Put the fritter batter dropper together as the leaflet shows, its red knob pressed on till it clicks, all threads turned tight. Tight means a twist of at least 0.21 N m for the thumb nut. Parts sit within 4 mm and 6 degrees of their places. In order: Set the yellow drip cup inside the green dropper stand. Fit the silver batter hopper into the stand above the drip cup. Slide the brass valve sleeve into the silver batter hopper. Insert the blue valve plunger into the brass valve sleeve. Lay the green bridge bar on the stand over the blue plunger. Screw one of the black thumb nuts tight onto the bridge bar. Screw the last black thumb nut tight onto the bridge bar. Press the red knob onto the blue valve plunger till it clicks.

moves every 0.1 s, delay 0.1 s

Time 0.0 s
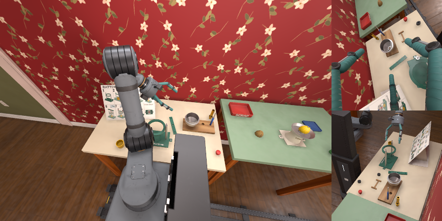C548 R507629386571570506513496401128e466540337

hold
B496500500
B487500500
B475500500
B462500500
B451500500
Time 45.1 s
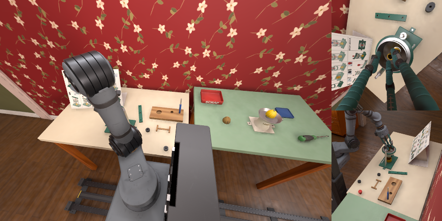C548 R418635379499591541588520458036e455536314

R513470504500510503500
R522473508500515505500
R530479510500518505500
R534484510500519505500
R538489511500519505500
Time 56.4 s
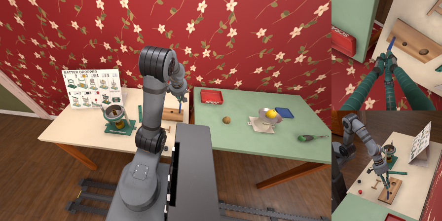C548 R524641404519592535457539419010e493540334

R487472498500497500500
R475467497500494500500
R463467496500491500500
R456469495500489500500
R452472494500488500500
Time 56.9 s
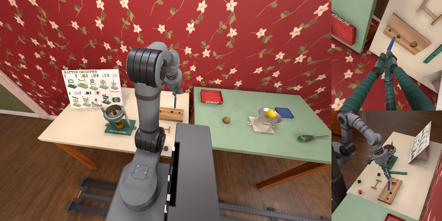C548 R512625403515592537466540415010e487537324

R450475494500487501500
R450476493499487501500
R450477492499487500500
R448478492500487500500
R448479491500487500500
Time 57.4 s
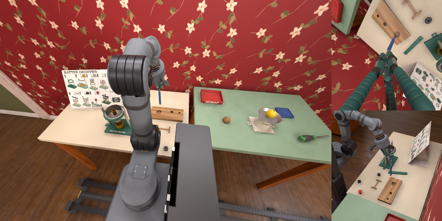C548 R488612399507592539484539409010e479536312

R448480490499487501500
R449480489499487501500
R449481488500486501500
R448482487500485500500
R448483485500485500500
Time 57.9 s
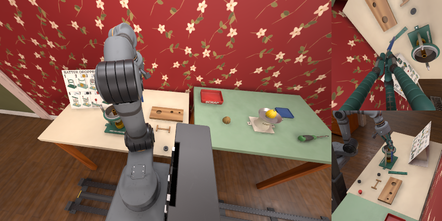C548 R458600393496592539510539408010e474536307

R449485484500484501500
R449489481500485501500
R450494478500487501500
R453502476500491501500
R458510476499496501500
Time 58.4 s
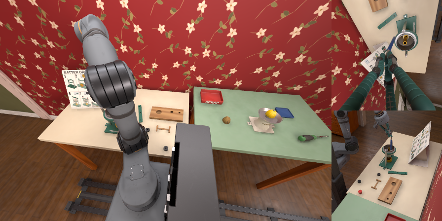C548 R431594382486592537533539414010e470536305

R469514481
R480513488500499500500
R491507494
hold
hold
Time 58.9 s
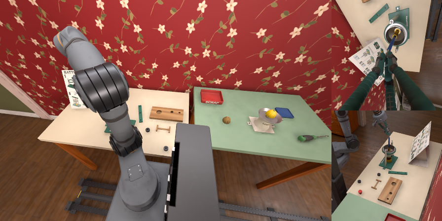C548 R419600375486592536535539415010e466536302

hold
hold
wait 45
R500502501
R500504502499500501500
R500505502
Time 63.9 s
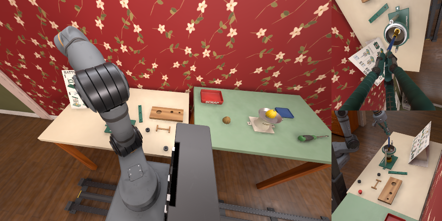C548 R419600375485592536535539415010e466536302

R500505501
R499505500
R499505500
R500505500
R500505500
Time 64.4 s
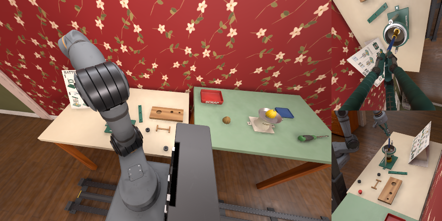C548 R418603376484592535535539415010e466536303

R500504500
R500504500
R500503500
hold
hold
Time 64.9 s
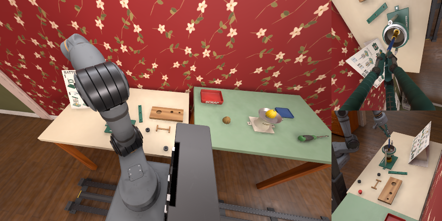C548 R419605376484592535535539415010e466536302

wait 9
R500508500
R500516500
R500522499
R500524499
R501525499
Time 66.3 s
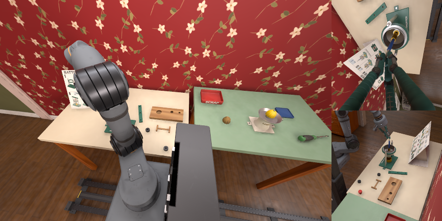C548 R418611376484592535535539415010e466536303

R501524500
R500522500
R500519500
R500514500
R500510499
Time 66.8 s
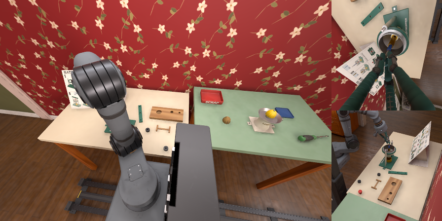C548 R419624376484592535535539415010e464536305

R500509499
R500508500
R500505500
hold
hold
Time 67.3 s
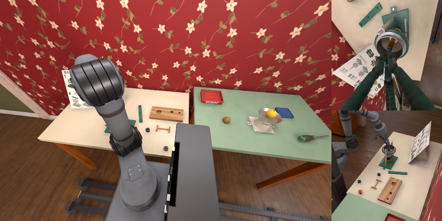C548 R419628375484592535535539415010e462536306

hold
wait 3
R501500500500500500516
hold
R500500500
hold
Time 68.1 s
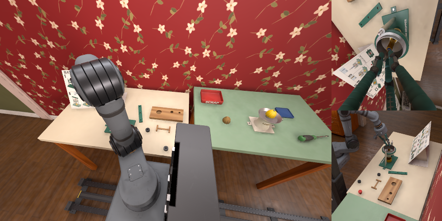C548 R419628375484592535535539415021e462536306

hold
hold
hold
hold
hold
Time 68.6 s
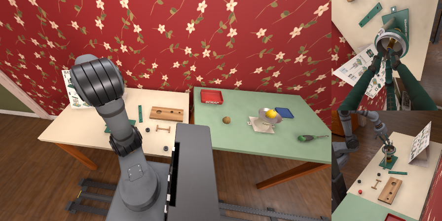C548 R419628375484592535535539415026e462536306

R500493500
R500484500500500500534
R500477500
R500472500
R500467500
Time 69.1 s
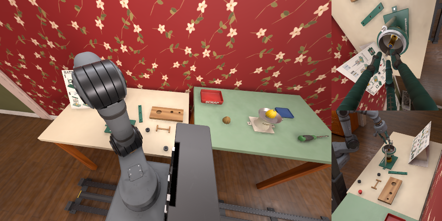C548 R419621375484592535535539415033e464536304

R500465500
R500471500
R500480500
R500490500
hold
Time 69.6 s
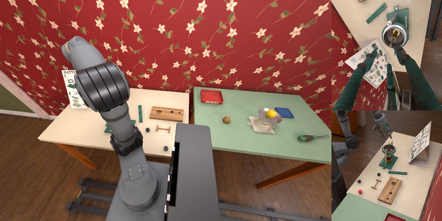C548 R419606375484592535535539415060e466536302

hold
hold
B501500498
B505500492
B511500484
B518500475
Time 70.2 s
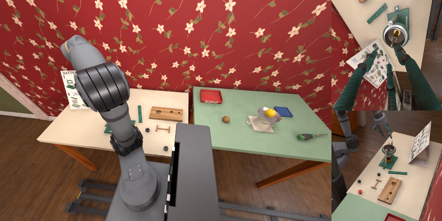C548 R419606375484592535535539415060e466536302

B524500466
B530501457
B535503450
B540505444
R499500500 B546507438
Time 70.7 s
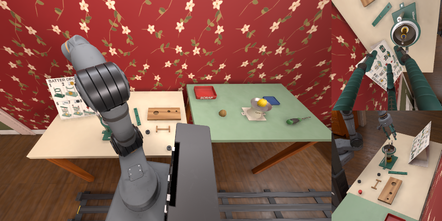C548 R419606375484592535535539415060e468536302

B551509432
B554513427
B556517423
B558521421
B558525419
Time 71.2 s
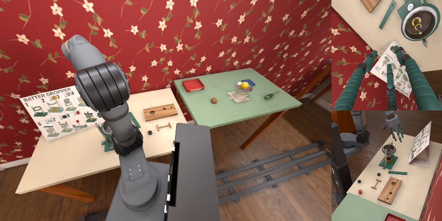C548 R419606375484592535535539415060e468536303

B557529418
B555532418
B553535419
B549538420
B544539423
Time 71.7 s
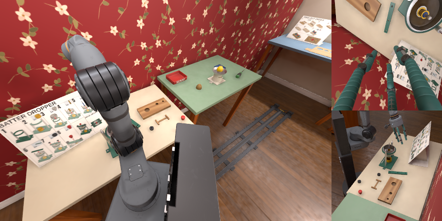C548 R419606375484592535535538414060e466536302

B539538428
B533536432
B528535437
B524532444
B519529451
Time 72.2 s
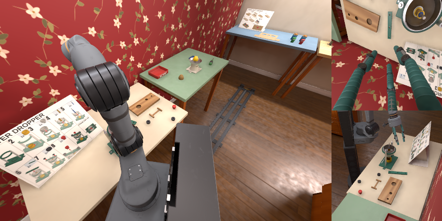C548 R419606375484592535535538414060e467536303

B514524458
B511519466
B508515475
B505510483
B502505492
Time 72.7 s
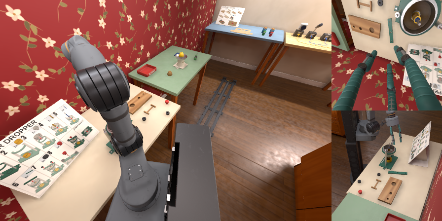C548 R419606375484592535535539415060e466536302

hold
hold
hold
hold
hold
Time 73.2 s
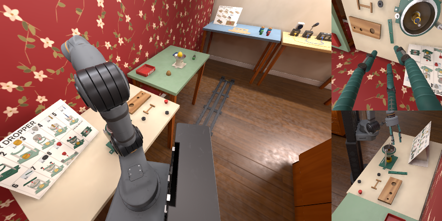C548 R419606375484592535535539415060e466536302

hold
R499507503499502501500
R499515506497505502500
R498523510497510504500
R498528512498513506500
R497532514499514508500
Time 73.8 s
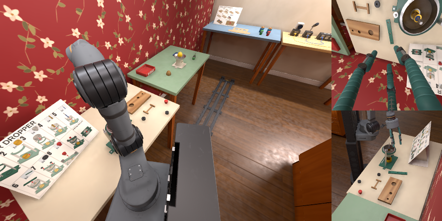C548 R418610377484593534529537412060e464536305

R497534517500515509500
R496539520498516508500
R496544521494515505500
R497547519490513502500
R498548516488511499500
